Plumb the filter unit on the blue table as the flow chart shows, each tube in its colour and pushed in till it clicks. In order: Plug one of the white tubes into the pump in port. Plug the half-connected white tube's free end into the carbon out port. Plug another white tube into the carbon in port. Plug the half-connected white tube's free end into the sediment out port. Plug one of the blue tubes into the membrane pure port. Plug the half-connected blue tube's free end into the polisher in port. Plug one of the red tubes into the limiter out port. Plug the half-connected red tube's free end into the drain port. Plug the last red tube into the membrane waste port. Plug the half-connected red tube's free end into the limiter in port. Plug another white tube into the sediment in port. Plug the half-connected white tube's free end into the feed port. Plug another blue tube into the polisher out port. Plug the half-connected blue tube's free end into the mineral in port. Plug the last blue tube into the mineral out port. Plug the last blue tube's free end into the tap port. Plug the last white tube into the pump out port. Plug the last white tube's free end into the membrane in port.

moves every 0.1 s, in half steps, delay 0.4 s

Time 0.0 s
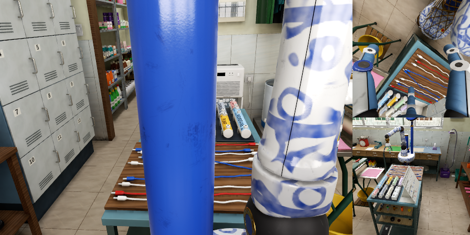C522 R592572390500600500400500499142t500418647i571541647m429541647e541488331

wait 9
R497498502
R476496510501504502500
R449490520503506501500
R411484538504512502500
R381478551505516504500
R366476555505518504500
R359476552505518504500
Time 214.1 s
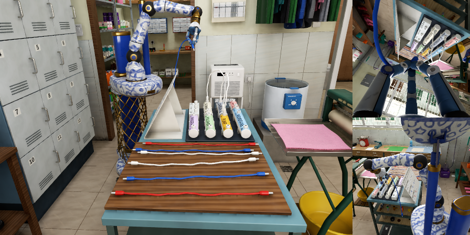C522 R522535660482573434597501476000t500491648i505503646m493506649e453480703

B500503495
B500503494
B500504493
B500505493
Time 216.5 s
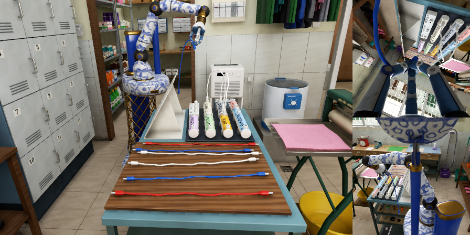C522 R525535646470573439590501457000t500491648i505503646m493506649e465480702

B501511482
B500511481
B500511481
B500511482
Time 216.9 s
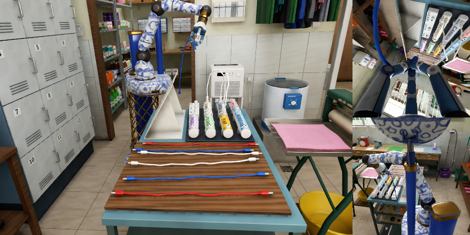C522 R525535643466573440588501452000t500491648i505503646m493506649e469480702

B501511482
B501511482
B500510483
B500510484
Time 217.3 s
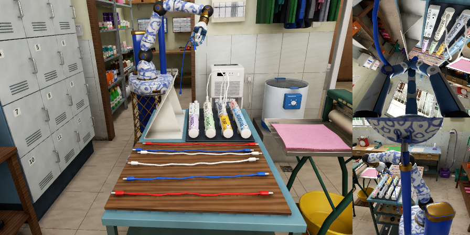C522 R525535639463573442585501448000t500491648i505503646m493506649e472480701

B500510484
B500510484
B500509485
B501508486
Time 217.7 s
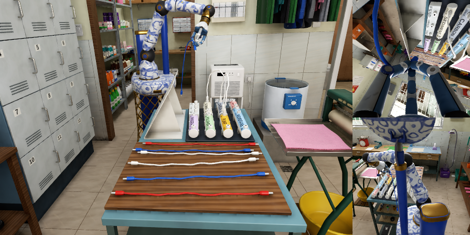C522 R525535635460573444582501443000t500491648i505503646m493506649e475480700

B501508487
B500508487
B500507488
B500506490
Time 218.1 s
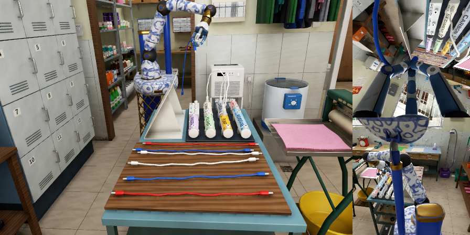C522 R525535632458573446580501440000t500491648i505503646m493506649e478480699

B500506490
B500506491
B500505492
B500504493
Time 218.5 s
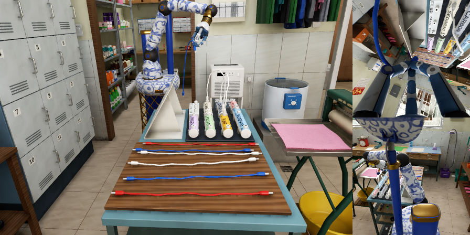C522 R525535629456573448577501437000t500491648i505503646m493506649e480480698

B500503494
B500503495
B500503496
B500502497
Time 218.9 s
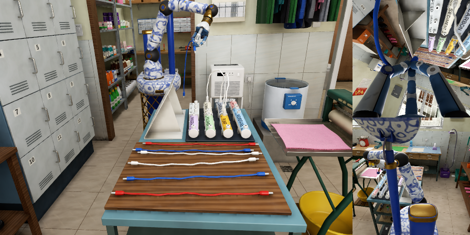C522 R525535627454573449576501435000t500491648i505503646m493506649e482480697

hold
B500501497
B500508487
B501518471
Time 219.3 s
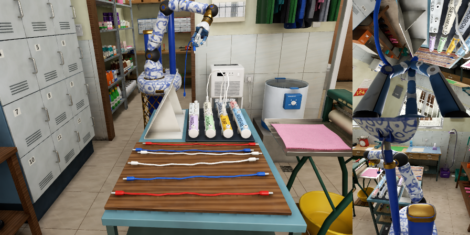C522 R524535626454573450575501433000t500491648i505503646m493506649e483480697

B501526458
B501527455
B501522464
B501512480
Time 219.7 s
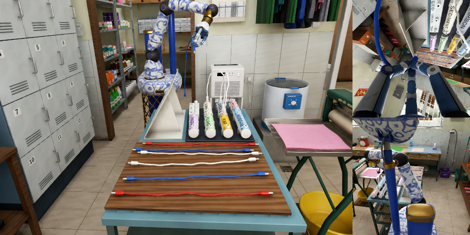C522 R524535625453573450574501432000t500491648i505503646m493506649e483480697

B501507494
B502510500
B503519501
B504527501
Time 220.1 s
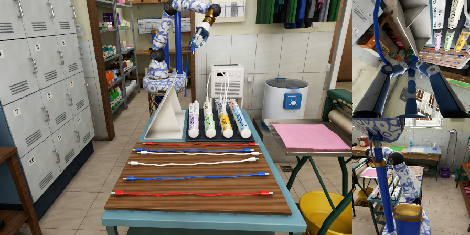C522 R523535617447573456565502424000t500491648i505503646m493506648e490480693

B504534501
B505540500
B506545500
B507549501
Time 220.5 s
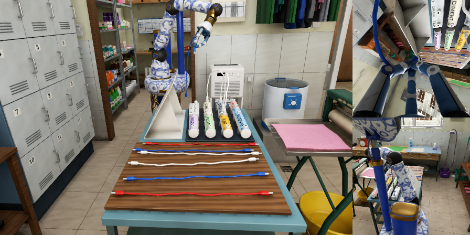C522 R526535616447573457564501424000t500491648i505503646m493506649e495480691

B508551501
B508553501
B508553501
B507551500
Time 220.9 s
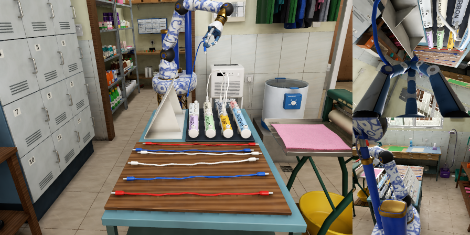C522 R542535612447573457564501424000t500491648i505503646m493506649e511480688

B507547500
B506543500
B505538501
B504531501
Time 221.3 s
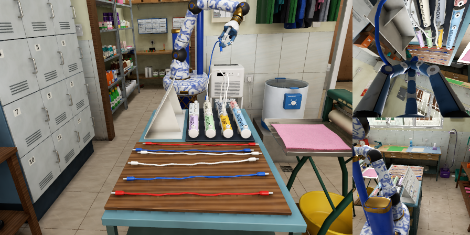C522 R561535608447573457565501424000t500491648i505503646m493506649e532480683

B503523500
B502515500
B501508500
hold
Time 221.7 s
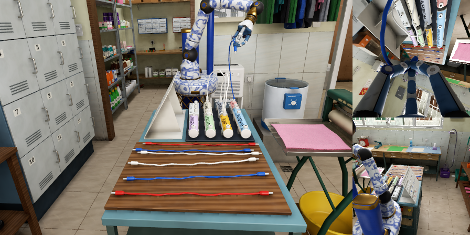C522 R582535603447573457565502424000t500491648i505503646m493506649e550480679

hold
hold
hold
hold
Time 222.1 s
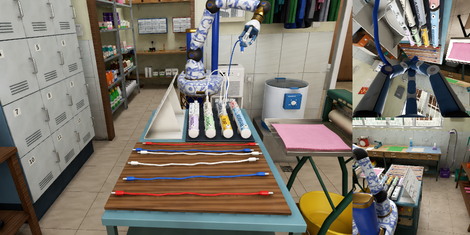C522 R589535602447573457565502424000t500491648i505503646m493506649e557480678

hold
hold
hold
hold
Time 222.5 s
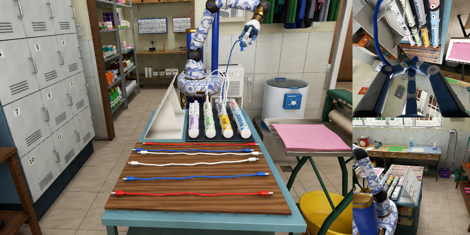C522 R589535602447573456565501424000t500491648i505503646m493506649e557480678

hold
hold
hold
hold
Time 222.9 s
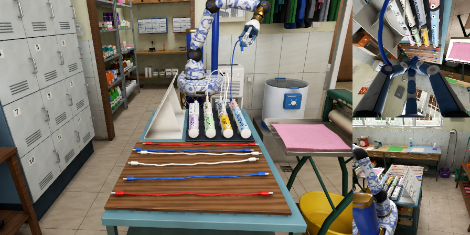C522 R589535602447573456565501424000t500491648i505503646m493506649e557480678

hold
hold
hold
hold
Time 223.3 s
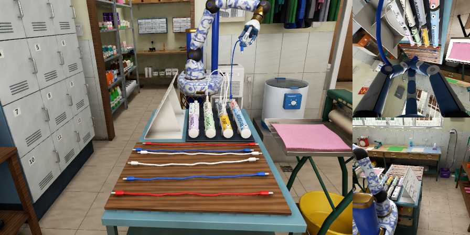C522 R589535602447573456565501424000t500491648i505503646m493506649e557480678

hold
hold
hold
hold
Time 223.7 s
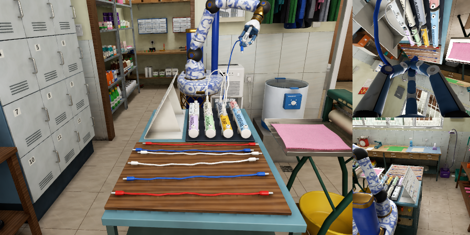C522 R589535602447573456565501424000t500491648i505503646m493506649e557480678

hold
hold
hold
hold
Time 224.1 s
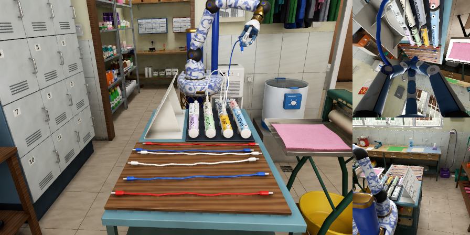C522 R589535602447573456565501424000t500491648i505503646m493506648e557480678

hold
hold
hold
hold
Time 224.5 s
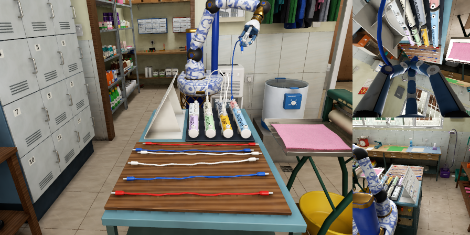C522 R589535602447573456565501424000t500491648i505503646m493506648e557480678

hold
hold
hold
hold
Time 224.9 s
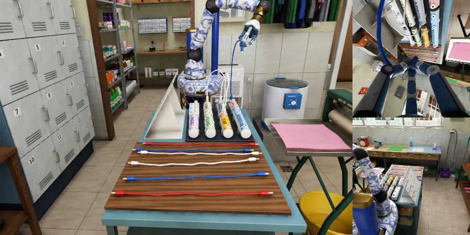C522 R589535602447573456565501424000t500491648i505503646m493506648e557480678

hold
hold
hold
R494524497511508498500
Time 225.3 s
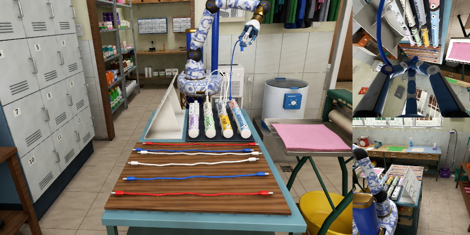C522 R589535602447573456565501424000t500491648i505503646m493506648e557480678

R488554491521514497500
R484590472530520496500
R482614457536522495500
R484624433533518497500
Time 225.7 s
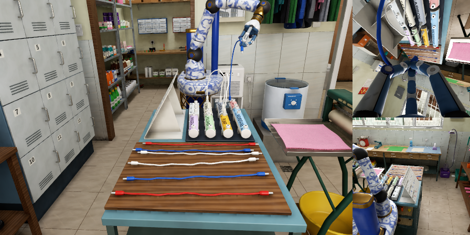C522 R589535602447573456565501424000t500491648i505503646m493506648e557480678

R487618415527508498500
R489612407523502500500
R488610405523498500500
R487612406526498501500
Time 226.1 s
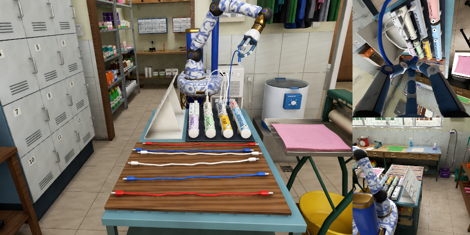C522 R586552598445581479554516418000t500491648i505503646m493506648e564486667

R485608414526498501500
R483598436521498500500
R486586460514498501500
R491560480507498500500
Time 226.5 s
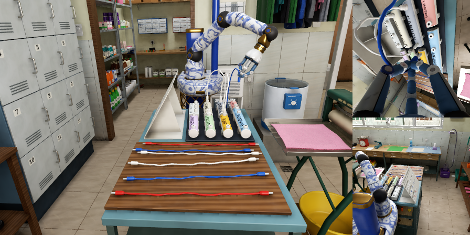C522 R583576580444583498550532420000t500491648i505503646m493506648e573505646

R496540489504498500500
R497520495
hold
hold
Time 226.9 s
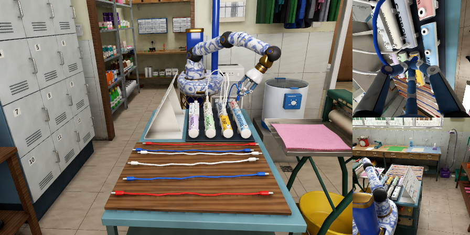C522 R580597567443581511550545426000t500491648i505503646m493506648e574533628

hold
hold
hold
R506500503491500496500
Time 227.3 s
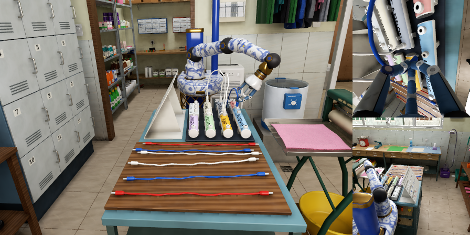C522 R579603566443581513551547428000t500491648i505503646m493506648e574538626

R510502506483500491500
R512502509481500488500
R512504509481500488500
R506506503488500491500
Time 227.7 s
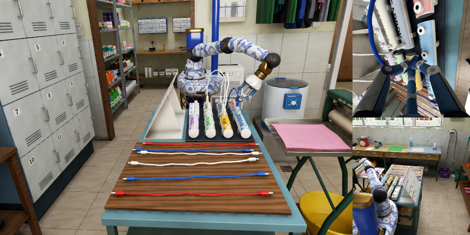C522 R579603566443581512551547428000t500491648i505503646m493506648e574538627

R499508498
R494510494
R493510495
R496508498
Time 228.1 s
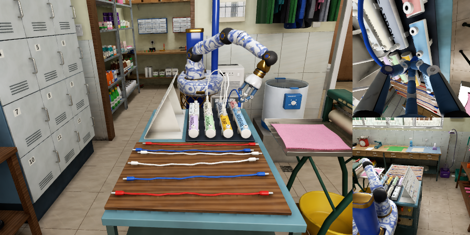C522 R582604567449586501554532422000t500491648i505503646m493506648e574525632

R499506498
R503506501
R501506502
hold
